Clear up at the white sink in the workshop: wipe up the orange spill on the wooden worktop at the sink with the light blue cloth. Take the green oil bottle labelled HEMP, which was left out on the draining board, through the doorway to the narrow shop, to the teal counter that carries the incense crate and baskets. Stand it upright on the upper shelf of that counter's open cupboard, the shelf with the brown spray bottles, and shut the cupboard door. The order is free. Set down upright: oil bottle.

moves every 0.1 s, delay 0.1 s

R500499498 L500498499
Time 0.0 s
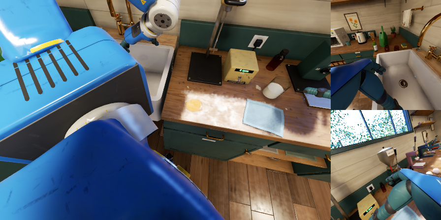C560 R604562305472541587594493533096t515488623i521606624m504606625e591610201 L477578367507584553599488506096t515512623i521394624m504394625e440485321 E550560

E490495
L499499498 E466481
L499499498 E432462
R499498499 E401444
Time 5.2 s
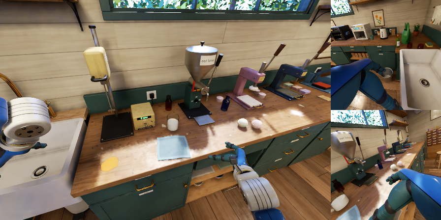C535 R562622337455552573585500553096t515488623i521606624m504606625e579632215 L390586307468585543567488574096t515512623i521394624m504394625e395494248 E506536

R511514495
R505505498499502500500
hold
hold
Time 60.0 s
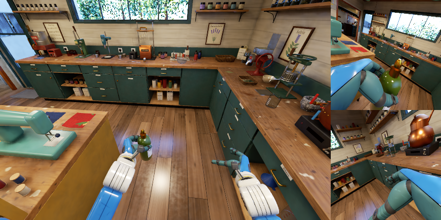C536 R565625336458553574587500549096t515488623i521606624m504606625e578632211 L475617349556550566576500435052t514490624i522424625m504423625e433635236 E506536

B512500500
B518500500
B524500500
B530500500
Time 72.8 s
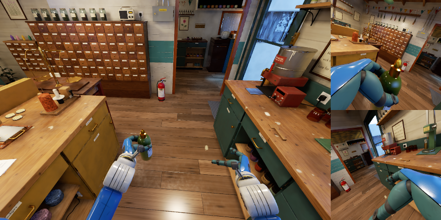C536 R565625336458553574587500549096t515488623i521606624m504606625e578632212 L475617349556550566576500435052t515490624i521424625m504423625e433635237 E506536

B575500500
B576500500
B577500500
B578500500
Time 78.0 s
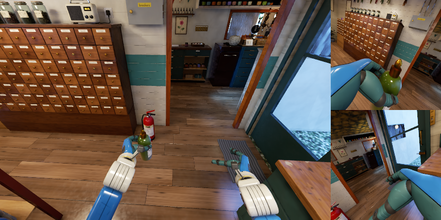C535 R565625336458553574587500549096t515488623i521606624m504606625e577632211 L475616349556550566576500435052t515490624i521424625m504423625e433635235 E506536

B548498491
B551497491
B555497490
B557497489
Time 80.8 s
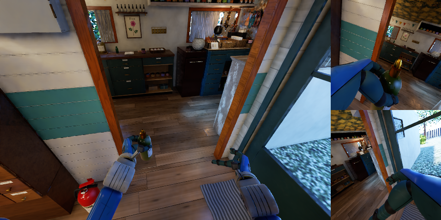C536 R565625336458553574587500549096t515488623i521606624m504606625e578632212 L475617349556550566576500435052t515490624i521424625m504423625e433635236 E506536

B553497490
B551497490
B547498491
B543498492
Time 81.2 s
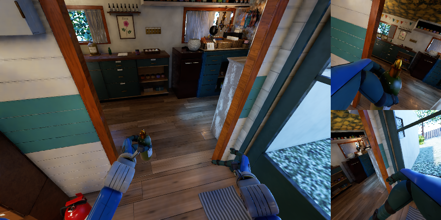C536 R565625336458553574587500549096t515488623i521606624m504606625e578632211 L475617349556550566576500435052t515490624i521424625m504423625e433635236 E506536

B539498493
B534498494
B530498495
B526499496
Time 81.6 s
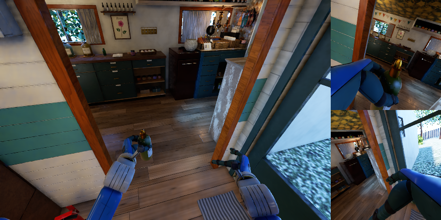C536 R565625336458553574587500549096t515488623i521606624m504606625e578632211 L475617349556550566576500435052t515490624i521424625m504423625e433635236 E506536

B521499496
B516499497
B512499498
B507500499
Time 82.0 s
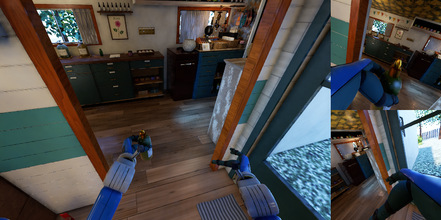C536 R565625336458553574587500549096t515488623i521606624m504606625e578632211 L475617349556550566576500435052t515490624i521424625m504423625e433635236 E506536

hold
hold
hold
B502500500
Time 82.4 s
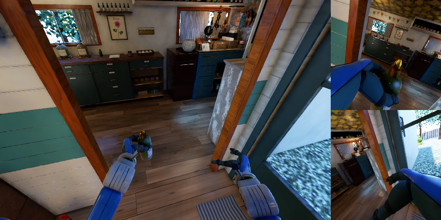C536 R565625336458553574587500549096t515488623i521606624m504606625e578632212 L475617349556550566576500435052t515490624i521424625m504423625e433635237 E506536

B506500500
B511500500
B517500501
B523500501
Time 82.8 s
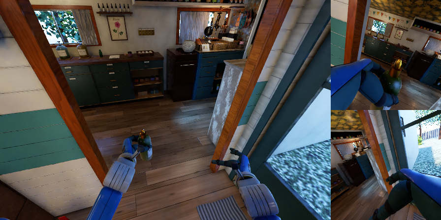C535 R565625336458553574587500549096t515488623i521606624m504606625e578632213 L475617349556550566576500435052t515490624i521424625m504423625e433635237 E506536

B529501501
B534501501
B539501501
B544500501
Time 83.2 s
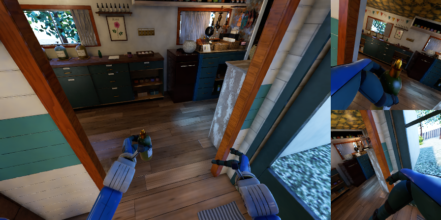C535 R565625336458553574587500549096t515488623i521606624m504606625e578632210 L475617349556550566576500435052t515490624i521424625m504423625e433635235 E506536

B549500501
B553501502
B557501502
B562501502
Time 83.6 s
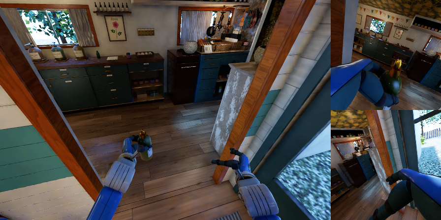C535 R565625336458553574587500549096t515488623i521606624m504606625e578632213 L475616349556550566576500435052t515490624i521424625m504423625e433635237 E506536

B563501502
B567501502
B570501502
B571501502
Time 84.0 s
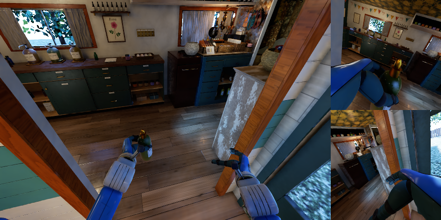C536 R565625336458553574587500549096t515488623i521606624m504606625e577632208 L475617349556550566576500435052t515490624i521424625m504423625e433635233 E506536

B573501502
B576501502
B576501502
B576501503
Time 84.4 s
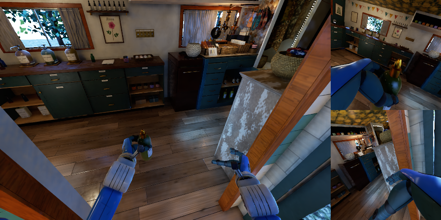C536 R565625336458553574587500549096t515488623i521606624m504606625e577632208 L475617349556550566576500435052t515490624i521424625m504423625e433635233 E506536

B576501503
B576502502
B576502502
B573501502
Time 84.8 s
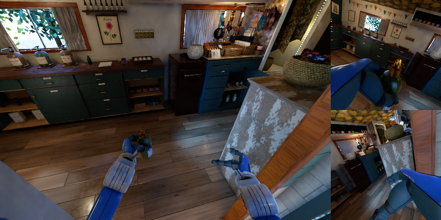C536 R565625336458553574587500549096t515488623i521606624m504606625e577632212 L475617349556550566576500435052t515490624i521424625m504423625e433635236 E506536

B572501502
B569501502
B567501502
B564501502
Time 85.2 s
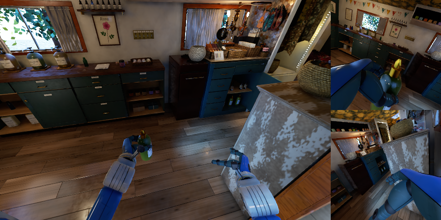C536 R565625336458553574587500549096t515488623i521606624m504606625e578632212 L475617349556550566576500435052t515490624i521424625m504423625e433635236 E506536

B560501502
B557501502
B552500502
B549500502
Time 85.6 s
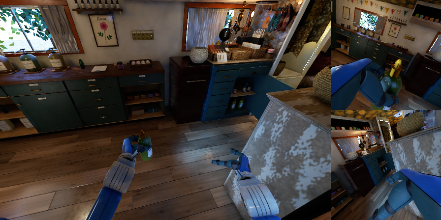C536 R565625336458553574587500549096t515488623i521606624m504606625e578632211 L475617348556550566576500435052t515490624i521424625m504423625e433635236 E506536

B544501501
B538501501
B533501501
B529500501
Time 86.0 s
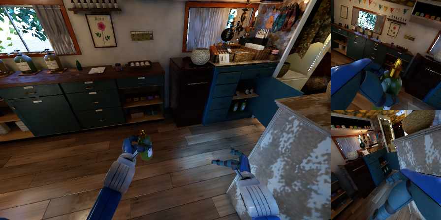C536 R565625336458553574587501549096t515488623i521606624m504606625e578632211 L475617348556550566576500435052t515490624i521424625m504423625e433635236 E506536

B523500501
B517500500
B511500500
B506500500
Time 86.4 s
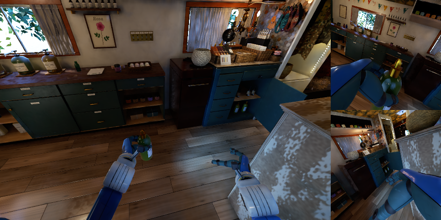C536 R565625336458553574587501549096t515488623i521606624m504606625e578632211 L475617348556550566576500435052t515490624i521424625m504423625e433635235 E506536

B503501500
B504503498
B508505495
B513507492
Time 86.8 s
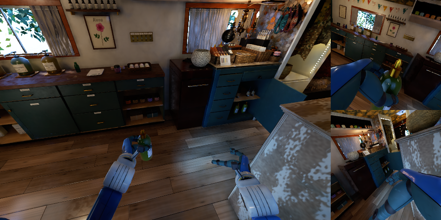C535 R565625336458553574587500549096t515488623i521606624m504606625e578632212 L475616349556550566576500435052t515490624i521424625m504423625e433635237 E506536

B518509490
B523512488
B527514486
B531515483
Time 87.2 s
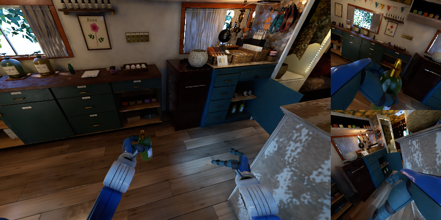C536 R565625336458553574587500549096t515488623i521606624m504606625e578632211 L475617349556550566576500435052t515490624i521424625m504423625e433635235 E506536

B535517481
B538520479
B542522477
B546523475
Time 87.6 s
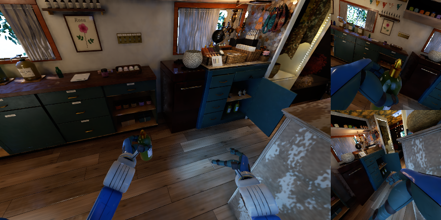C535 R565625336458553574587500549096t515488623i521606624m504606625e578632211 L475617349556550566576500435052t515490624i521424625m504423625e434635234 E506536

B549524474
B552526472
B555527470
B558528468
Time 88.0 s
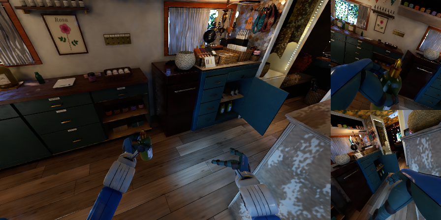C535 R565625336458553574587500549096t515488623i521606624m504606625e578632213 L475617349556550566576500435052t515490624i521424625m504423625e433635237 E506536

B560529468
B562531467
B564532466
B566532464
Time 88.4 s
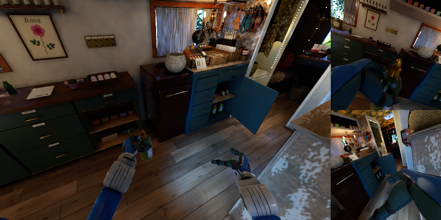C536 R565625336458553574587500549096t515488623i521606624m504606625e579632210 L475617349556550566576500435052t515490624i521424625m504423625e435635232 E506536

B567532463
B568533463
B569534463
B570534463
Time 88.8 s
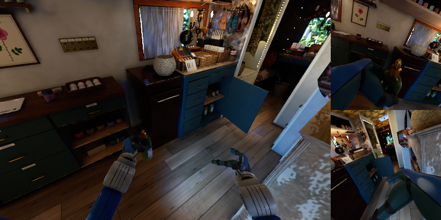C536 R565625336458553574587500549096t515488623i521606624m504606625e579632209 L475617349556550566576500435052t515490624i521424625m504423625e435635232 E506536

B569533463
B569534463
B569534462
B569534463
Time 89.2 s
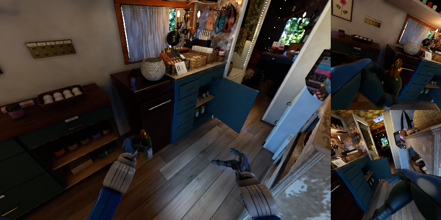C536 R566625336458553574587500549096t515488623i521606624m504606625e578632212 L475617349556550566576500435052t515490624i521424625m504423625e433635237 E506536

B568533463
B565532465
B564531465
B563531466
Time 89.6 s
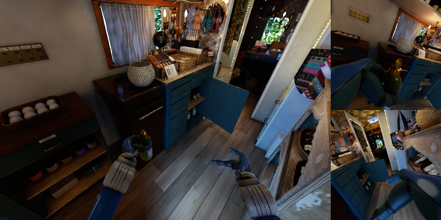C536 R566625336458553574587500549096t515488623i521606624m504606625e580632209 L475617349556550566576500435052t515490624i521424625m504423625e435635232 E506536

B560529468
B558528469
B555527470
B552526472
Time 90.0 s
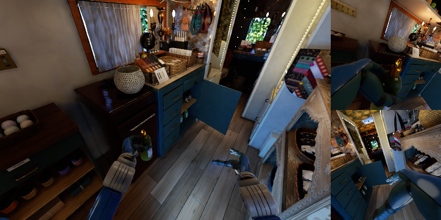C536 R566625336458553574587500549096t515488623i521606624m504606625e579632209 L475617349556550566576500435052t515490624i521424625m504423625e435635233 E506536

B549525473
B546523475
B543521477
B539519479
